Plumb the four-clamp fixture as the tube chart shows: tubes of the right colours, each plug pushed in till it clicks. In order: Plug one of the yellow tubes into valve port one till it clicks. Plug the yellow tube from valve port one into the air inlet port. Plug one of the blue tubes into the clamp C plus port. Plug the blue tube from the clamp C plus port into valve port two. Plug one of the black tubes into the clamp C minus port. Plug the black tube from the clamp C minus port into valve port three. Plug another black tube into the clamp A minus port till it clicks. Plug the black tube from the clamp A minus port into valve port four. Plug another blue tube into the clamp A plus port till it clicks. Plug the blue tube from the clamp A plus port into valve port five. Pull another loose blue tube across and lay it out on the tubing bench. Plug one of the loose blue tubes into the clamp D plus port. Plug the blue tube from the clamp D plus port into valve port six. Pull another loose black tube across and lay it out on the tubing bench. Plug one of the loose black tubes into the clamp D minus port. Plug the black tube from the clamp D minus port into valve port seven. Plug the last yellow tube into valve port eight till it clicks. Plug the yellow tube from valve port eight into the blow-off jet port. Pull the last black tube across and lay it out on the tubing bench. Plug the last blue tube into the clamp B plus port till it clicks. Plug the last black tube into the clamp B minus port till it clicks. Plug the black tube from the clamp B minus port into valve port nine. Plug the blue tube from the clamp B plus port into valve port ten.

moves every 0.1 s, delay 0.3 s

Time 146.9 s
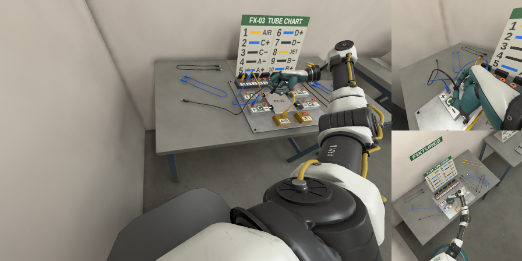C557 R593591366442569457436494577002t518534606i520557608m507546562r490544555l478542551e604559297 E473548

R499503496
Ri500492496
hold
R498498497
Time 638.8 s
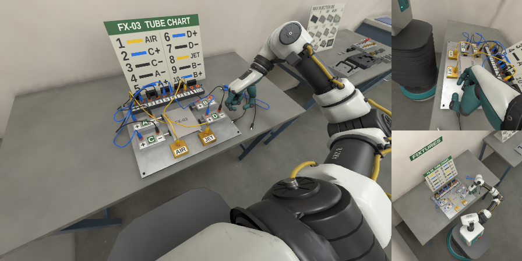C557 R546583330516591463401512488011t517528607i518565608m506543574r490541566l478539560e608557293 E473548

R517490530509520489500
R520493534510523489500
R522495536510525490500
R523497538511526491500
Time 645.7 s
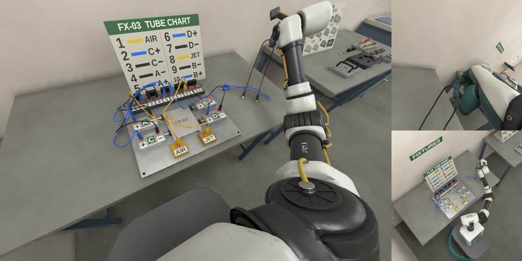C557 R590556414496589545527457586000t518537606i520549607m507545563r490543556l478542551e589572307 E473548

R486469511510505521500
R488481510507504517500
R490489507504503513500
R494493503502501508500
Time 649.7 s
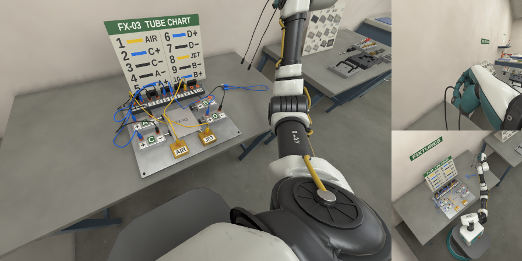C557 R581528424467563570559456567000t518537606i520549607m507545563r490543556l478542551e576567317 E473548

hold
R497498501501500501500
R494498503501499502500
R494498502
hold
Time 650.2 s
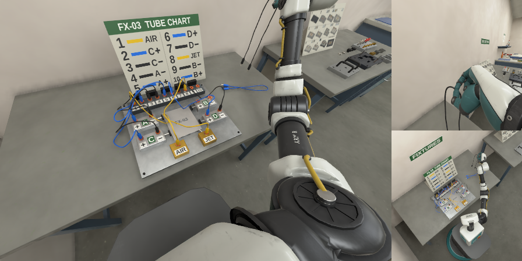C557 R581528424467563570559456567000t518537606i520549607m507545563r490543556l478542551e576567317 E473548

hold
hold
hold
hold
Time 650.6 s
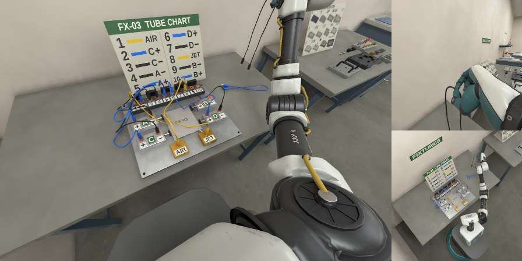C557 R579528425465562571560456567000t518537606i520549607m507545563r490543556l478542551e574567318 E473548

hold
R500497498
hold
hold
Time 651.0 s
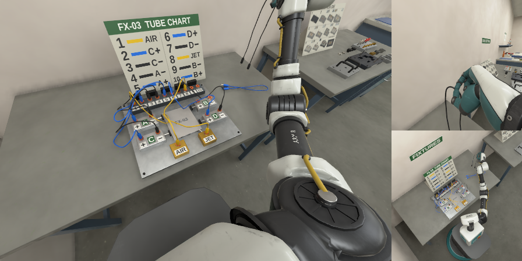C557 R579528425465562571560456567000t518537606i520549607m507545563r490543556l478542551e574567318 E473548

hold
B501498504
B502493517
B504487535
B506481550
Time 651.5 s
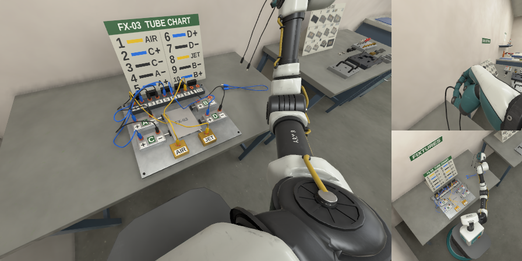C557 R579528425465562571560456567000t518537606i520549607m507545563r490543556l478542551e574567318 E473548

B507478558
B508477560
B507479556
B505483545
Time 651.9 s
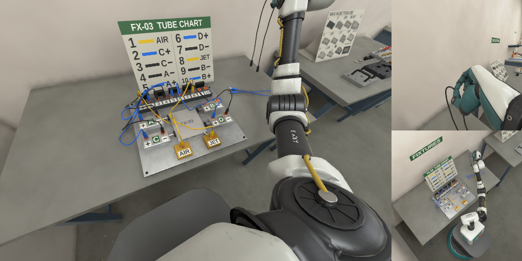C557 R579528425465562571560456567000t518537606i520549607m507545563r490543556l478542551e573567321 E473548

B503489529
hold
hold
hold
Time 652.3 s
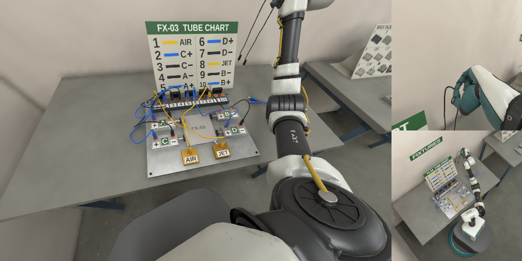C557 R579528425465562571560457567000t518537606i520549607m507545563r490543556l478542551e574567318 E473548

hold
hold
hold
R499498498
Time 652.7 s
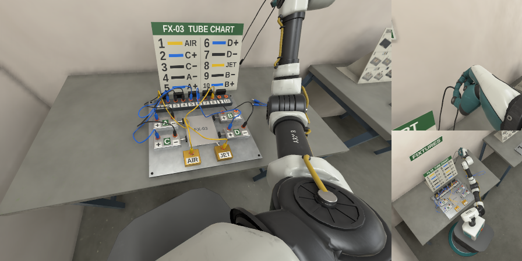C557 R579527425465562571560456567000t518537606i520549607m507545563r490543556l478542551e575567318 E473548

hold
hold
hold
hold
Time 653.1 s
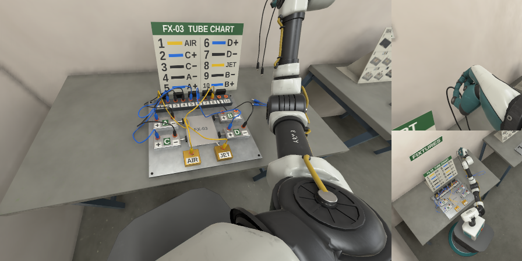C557 R579528425465562571560456567000t518537606i520549607m507545563r490543556l478542551e574567317 E473548

R495497505501500505500
R492497511502500511500
R495497514502504518500
R502496512500508523500
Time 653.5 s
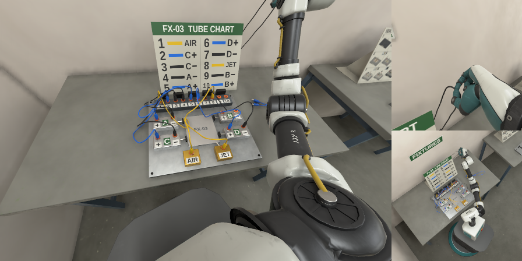C557 R579528425465562571560457567000t518537606i520549607m507545563r490543556l478542551e574567318 E473548

R507496513500510528500
R510497514500511529500
R511499515501512529500
R511499516502512529500
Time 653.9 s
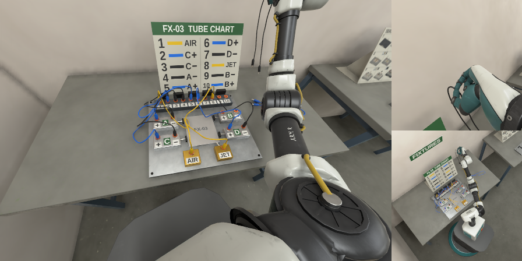C557 R578527431455549574574474562000t518537606i520549607m507545563r490543556l478542551e568564321 E473548

R510499516505511528500
R509499515507510527500
R503498509505507523500
R497496503501505519500
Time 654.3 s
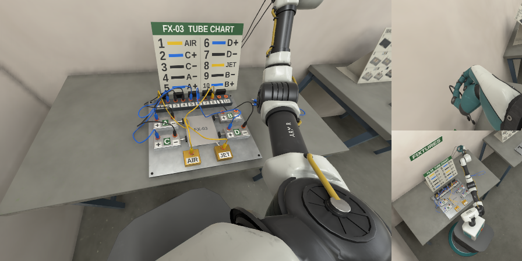C557 R582526439451528582587507549000t518537606i520549607m507545563r490543556l478542551e563559324 E473548

R497496501494504518500
R501498502489504521500
R502501504490505524500
R501504506495506524500
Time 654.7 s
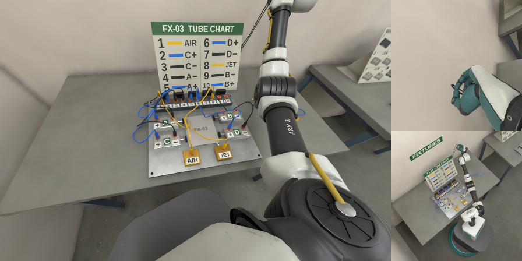C557 R584525443453509588585533542000t517537606i520549607m507545563r490543556l478542551e560555325 E473548

R503505506506506512500
R506505504516506500500t504523484
R508514502516506495500
R509521499510506497500
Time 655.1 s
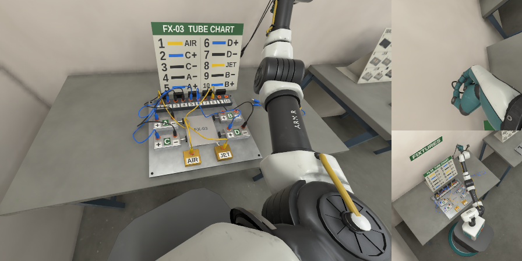C557 R585526446457503590572562532000t517537606i520549607m507545563r490543556l478542551e557545326 E473548

R512532490498507497500
R516541481487509496500
R525544476480511498500
R532542475476512501500
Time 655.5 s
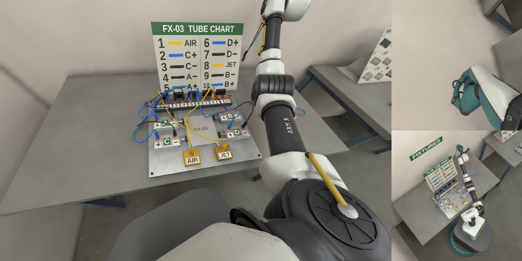C557 R588532448464489593577553536000t517537606i520549607m507545563r490543556l478542551e560557325 E473548

R534540471475512501500
R531539467475511499500
R528540462474511496500
R525540459474510494500
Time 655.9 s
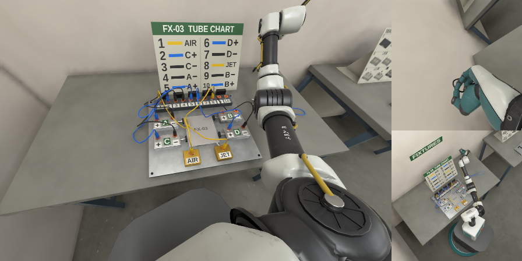C557 R598550440478513597582557511000t517537606i520549607m507545563r490543556l478542551e565566322 E473548

R523540457475510494500
R523540457476510494500
R524540457477510495500
R524540456477510496500
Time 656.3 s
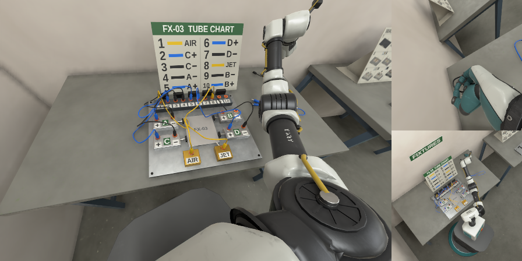C557 R611569426494546588583551479000t517537606i520549608m507545563r490543556l478542551e569569319 E473548

R523540455477511497500
R523540455478511497500
R523540455479510498500
R523540455480509498500
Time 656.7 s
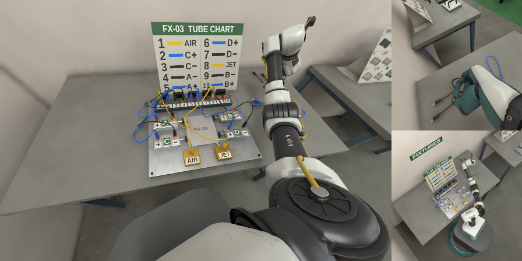C557 R621587408509572569581535453000t517537606i519549608m507545563r490543556l478541551e574574315 E473548

R521536459482508498500
R518531464485507498500i505479482
R513523471488506499500
R509516479492504499500
